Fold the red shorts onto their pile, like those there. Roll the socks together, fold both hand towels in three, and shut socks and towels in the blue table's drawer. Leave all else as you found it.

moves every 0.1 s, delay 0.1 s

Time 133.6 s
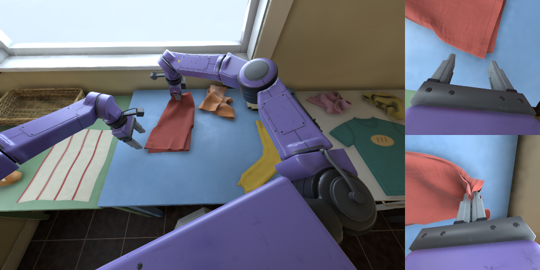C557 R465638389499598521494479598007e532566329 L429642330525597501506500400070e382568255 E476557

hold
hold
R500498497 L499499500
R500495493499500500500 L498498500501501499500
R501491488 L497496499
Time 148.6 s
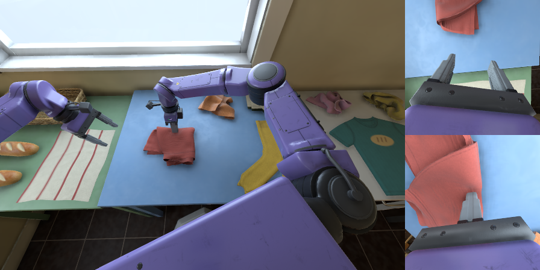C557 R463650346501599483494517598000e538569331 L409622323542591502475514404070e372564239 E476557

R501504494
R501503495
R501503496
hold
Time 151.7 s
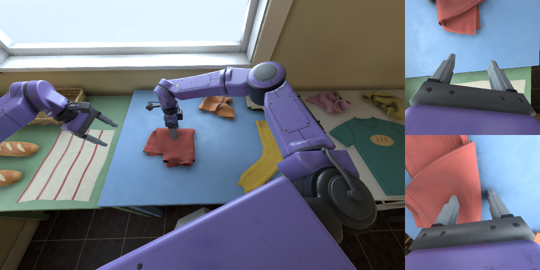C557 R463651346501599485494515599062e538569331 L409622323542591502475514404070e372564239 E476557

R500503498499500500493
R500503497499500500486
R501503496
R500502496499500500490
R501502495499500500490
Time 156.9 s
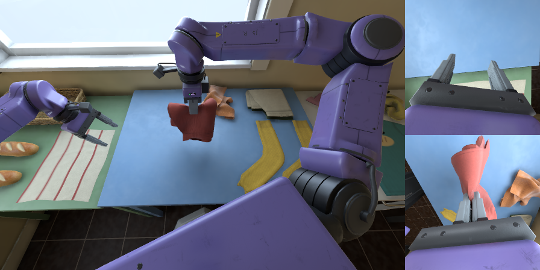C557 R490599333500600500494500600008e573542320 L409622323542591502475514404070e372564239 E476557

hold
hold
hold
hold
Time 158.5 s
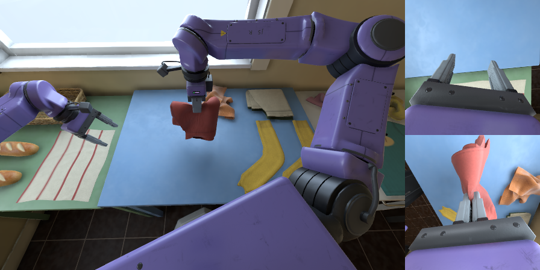C557 R491598334500600500494500600008e574541320 L409622323542591502475514404070e373564239 E476557

hold
hold
hold
hold
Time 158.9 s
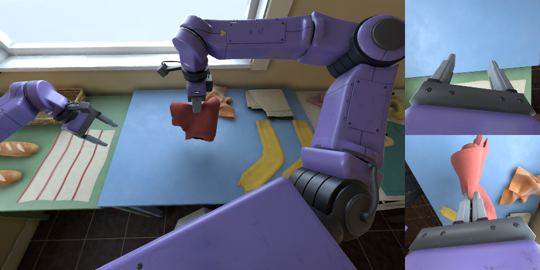C557 R491598334500600500494500600008e574541320 L409622323542591502475514404070e373564239 E476557

hold
hold
hold
hold
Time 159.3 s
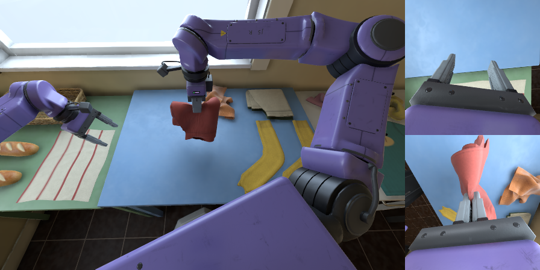C557 R491598334500600500494500600008e574541320 L409622323542591502475514404070e373564239 E476557

hold
hold
hold
hold
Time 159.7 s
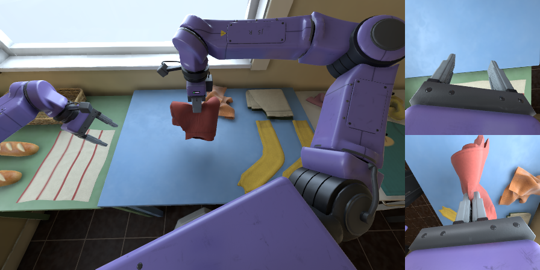C557 R491598334500600500494500600008e574541320 L409622323542591502475514404070e373564239 E476557

hold
hold
hold
hold
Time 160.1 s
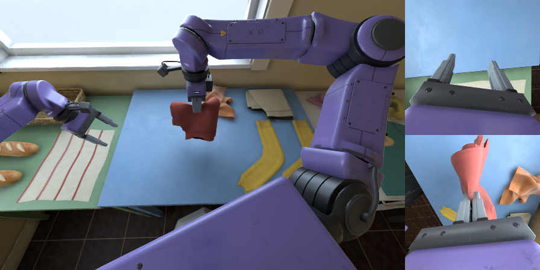C557 R491598334500600500494500600008e574541320 L409622323542591502475514404070e373564239 E476557

hold
hold
hold
hold
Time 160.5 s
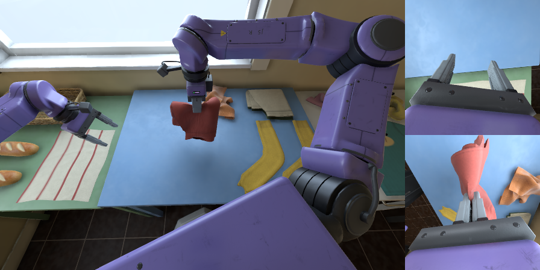C557 R491598334500600500494500600008e574541320 L409622323542591502475514404070e373564239 E476557

hold
hold
hold
hold
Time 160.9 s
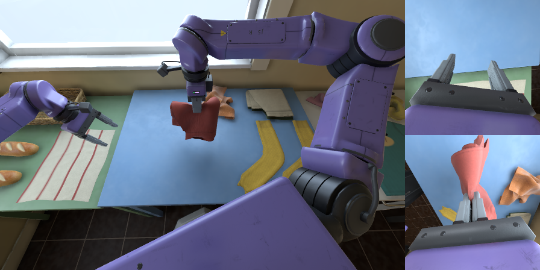C557 R491598334500600500494500600008e574541320 L409622323542591502475514404070e373564239 E476557

hold
hold
hold
hold
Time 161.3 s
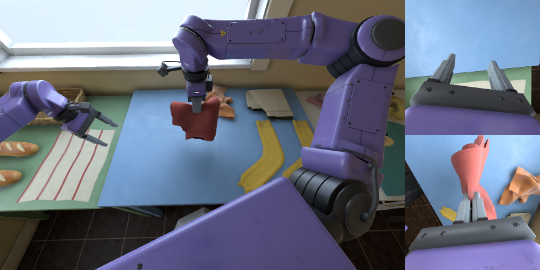C557 R491598334500600500494500600008e574541320 L409622323542591502475514404070e373564239 E476557

hold
hold
hold
hold
hold
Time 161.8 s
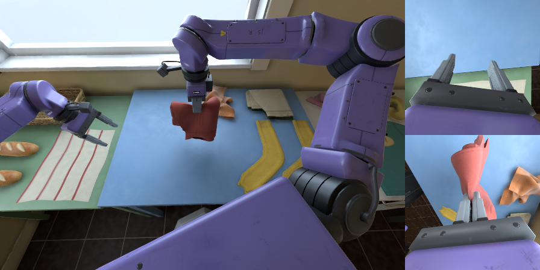C557 R491598334500600500494500600008e574541320 L409622323542591502475514404070e373564239 E476557

hold
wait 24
R506500500
R513500501
R524500502
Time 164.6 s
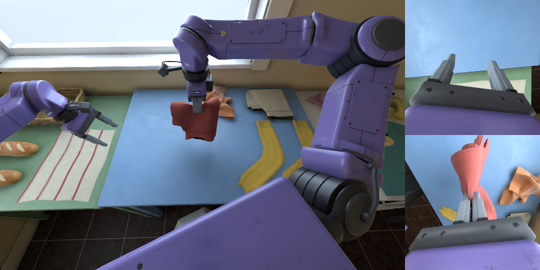C557 R492599334500600500494500600008e575542319 L409622323542591502475514404070e373564239 E476557

R533500502
R541501503
R546502504
R548502504
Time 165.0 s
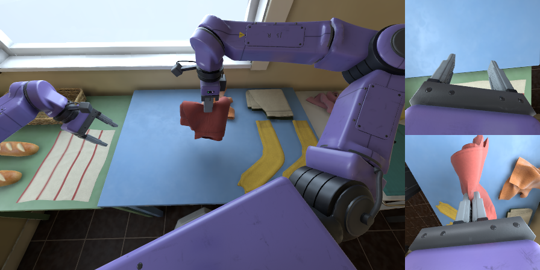C557 R504599335499600501494499600008e586545315 L409622323542591502475514404070e372564239 E476557

R549502505500501499500
R549502505
R549502506
R548503507
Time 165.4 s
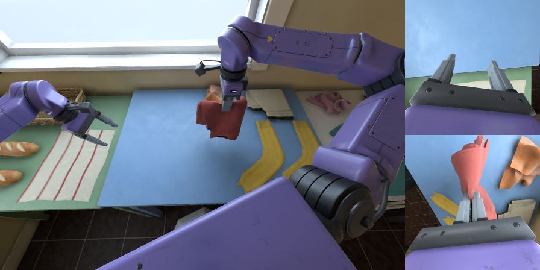C557 R519600337500600500495500600008e598551308 L409622323542591502475514404070e373564239 E476557

R548503507
R548503507
R548503507500501499500
R548503508
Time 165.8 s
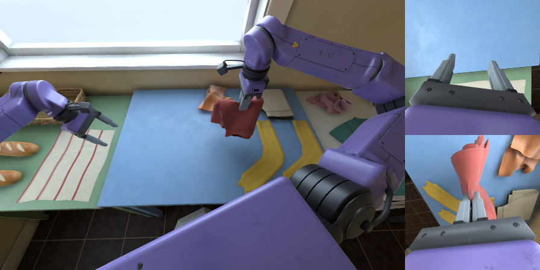C557 R535601339500600500495500600008e608561301 L409622323542591502475514404070e372564239 E476557

R548503509
R550503510
R551503511
R553502514
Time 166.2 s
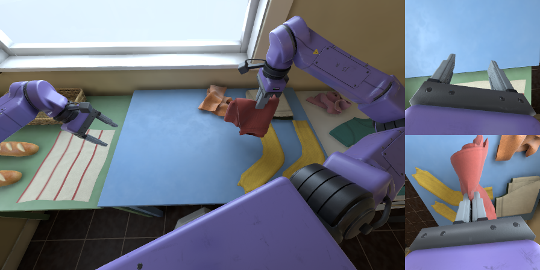C557 R550602342500600500496500600008e614573294 L409622323542591502475514404070e372564239 E476557

R554502516
R553502518
R552503519
R549503521
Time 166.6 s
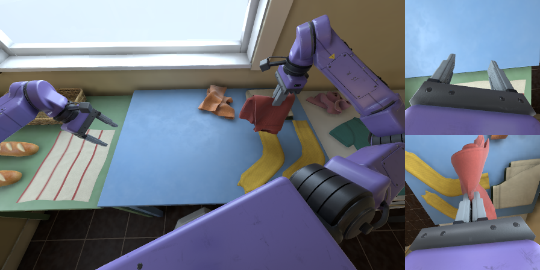C557 R566603348500600500496500600008e616581288 L409622323542591502475514404070e372564239 E476557

R546504522
R541504524
R535505526
R528508529
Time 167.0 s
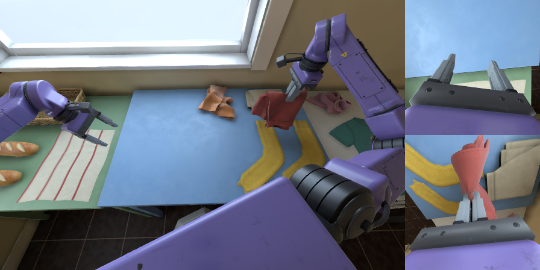C557 R580604355500600500496500600008e617582287 L409622323542591502475514404070e372564239 E476557

R522511532
R517514534
R512516535
R508515532
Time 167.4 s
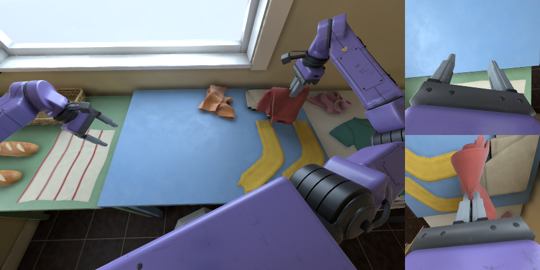C557 R586609365500600500496500600008e615578290 L409622323542591502475514404070e372564239 E476557

R505513526
R502509519
R500507513
R499508512
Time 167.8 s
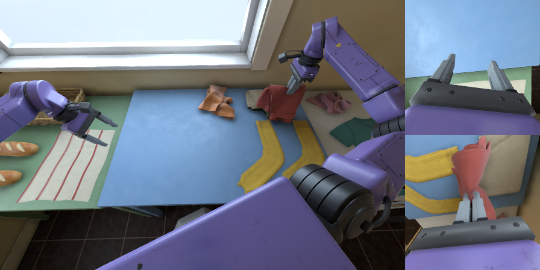C557 R587613372500600500496500600008e614573294 L409622323542591502475514404070e372564239 E476557

R499509512
R499512514
R499513516
R499515516
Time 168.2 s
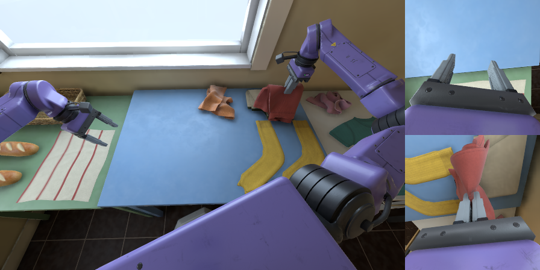C557 R587616377501600500496500600008e612570297 L409622323542591502475514404070e372564239 E476557

R499516516
R499517516
R499517516
R499517516
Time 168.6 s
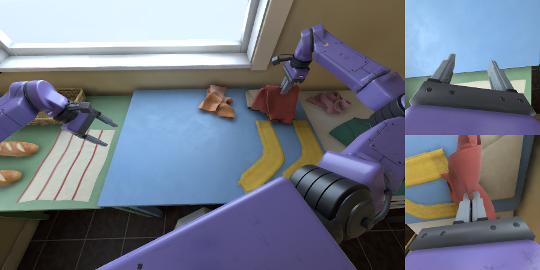C557 R587621382501600500496500600008e609567301 L409622323542591502475514404070e372564239 E476557

R499517515
R500517515
R500517515
R499517515
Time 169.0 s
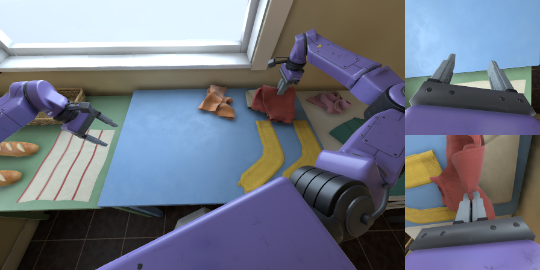C557 R587627387500600500496500600008e605564305 L409622323542591502475514404070e372564239 E476557

R499517515
R499517515
R499517516
R499517516
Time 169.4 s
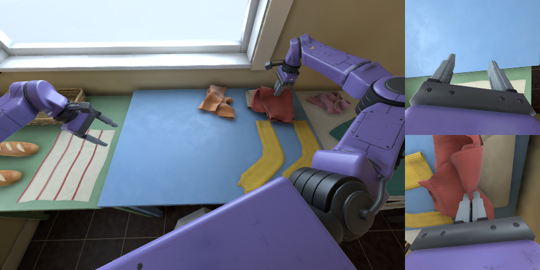C557 R586633391501600500496500600008e601564310 L409622323542591502475514404070e372564239 E476557

R499517516
R499516516
R499516516
R499515515
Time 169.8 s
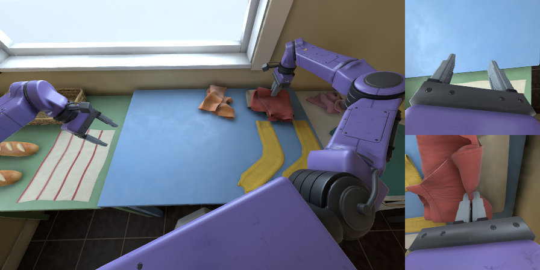C557 R586637396500600500496500600008e597564314 L409622323542591502475514404070e372564239 E476557

R499514514
R500511512
R500509510
hold
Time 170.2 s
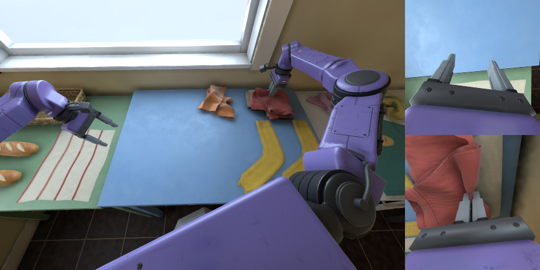C557 R586641400500600500496500600008e591566319 L409622323542591502475514404070e373564239 E476557

hold
hold
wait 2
R500503501
R500503501500500500510
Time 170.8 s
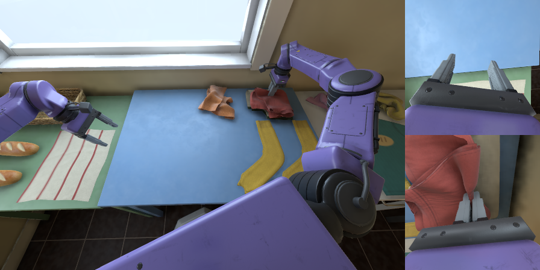C557 R586642401500600500496500600008e589567320 L409622323542591502475514404070e373564239 E476557

R500502502500500500506
R500500503500500501517
R500497503
R500496503500500500516
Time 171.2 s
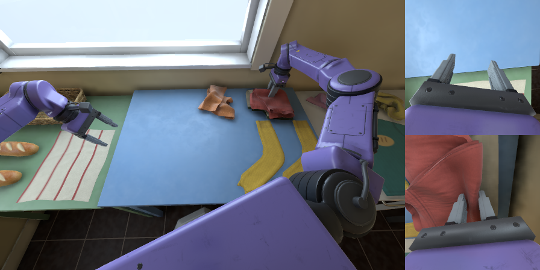C557 R586642402500600500496500600029e589567320 L409622323542591502475514404070e373564239 E476557

R500495503
R500495503
R500493504501500500500
R500491505503500500505
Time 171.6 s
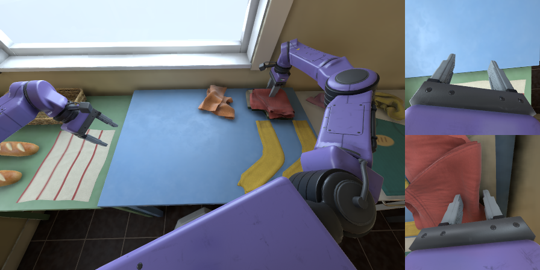C557 R586641403500600500496500600044e588567321 L409622323542591502475514404070e373564239 E476557

R500486507505500501500
R500482508506500500500
R500477508507500501500
R499474507507500500500
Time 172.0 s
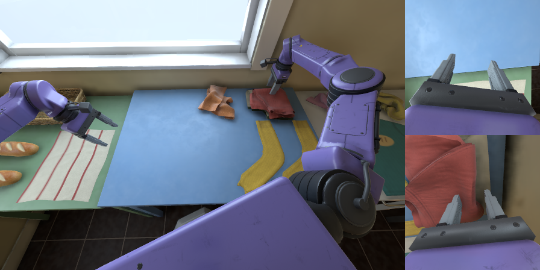C557 R586636405500600505496495600049e589566320 L409622323542591502475514404070e372564239 E476557

R499472506507500500500
R499472504507500500500
R499474501
R499476496504500501500
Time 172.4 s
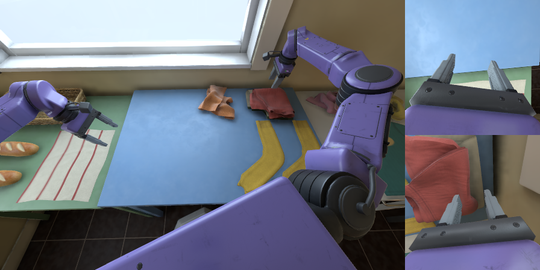C557 R585627407500599513496487599049e593562316 L409622323542591502475514404070e373564239 E476557

R497479490
R496481483502500500500
R494484478502500500500
R494487475502500500500
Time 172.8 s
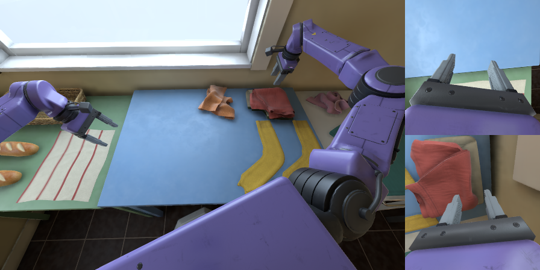C557 R584620403499599516496484599049e599560311 L409622323542591502475514404070e373564239 E476557

R494491477
R495494481
R497497488
R498499494500500500500
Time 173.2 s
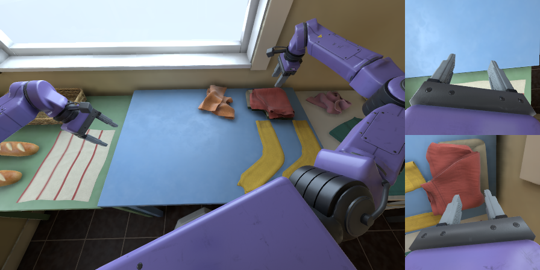C557 R583618397499598518496482598049e604562306 L409622323542591502475514404070e372564239 E476557

hold
hold
hold
R499501495499500500500
R498503490498500500494
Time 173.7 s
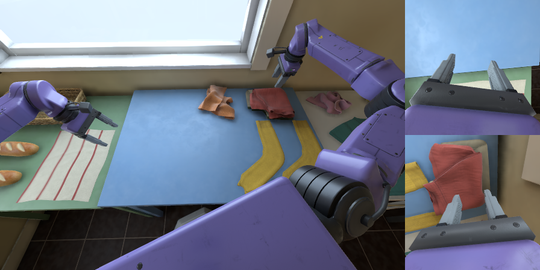C557 R582618395499598518496482598049e605563305 L409622323542591502475514404070e372564239 E476557

R497506483497500500500
R497509478496500500490
R497512474495500500500
R497516472494500500494
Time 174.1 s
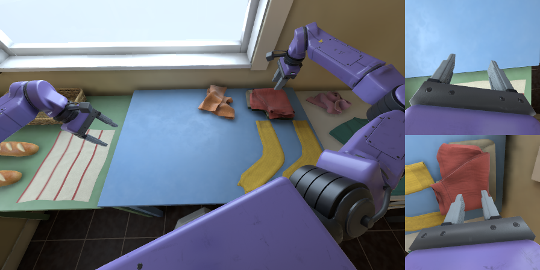C557 R582620389499599514496486599037e608565302 L409622323542591502475514404070e372564239 E476557

R497518472493500500500
R497520473493500500494
R498521475493500499500
R499522477493500499497
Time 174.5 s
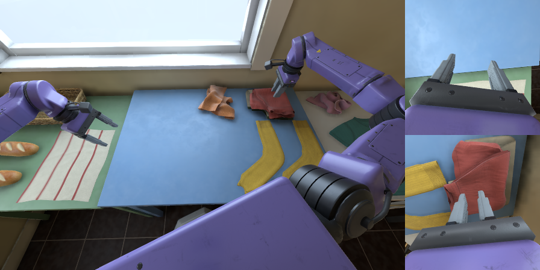C557 R581626381500600507496493600025e611569299 L409622323542591502475514404070e372564239 E476557

R500523480494500499500
R501524482495500500500
R501526485
R502528487
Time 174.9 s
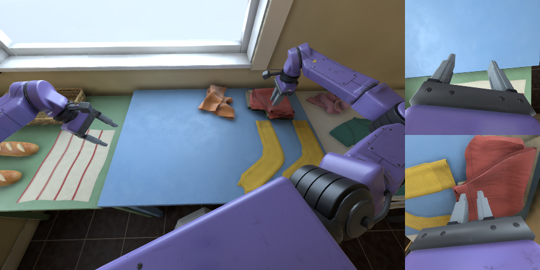C557 R581633375500600501496499600022e612571297 L409622323542591502475514404070e373564239 E476557

R503528490
R503526492
R502521495
R501516496
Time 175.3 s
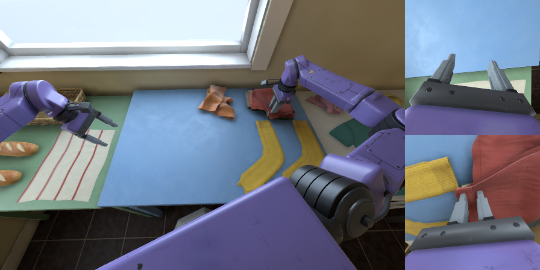C557 R582642372500600501496499600022e613575295 L409622323542591502475514404070e372564239 E476557

R501511498
R501508497499500500497
R501508498498500500509
hold
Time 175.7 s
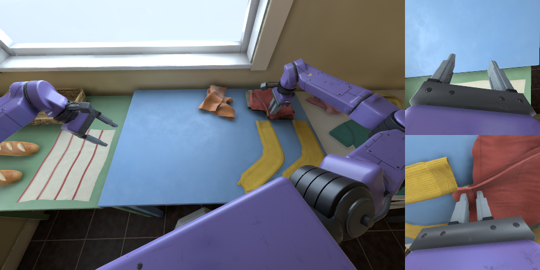C557 R582643373500600502496498600020e614575295 L409622323542591502475514404070e373564240 E476557

hold
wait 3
R501502498
R501495498498500500503
R500486498
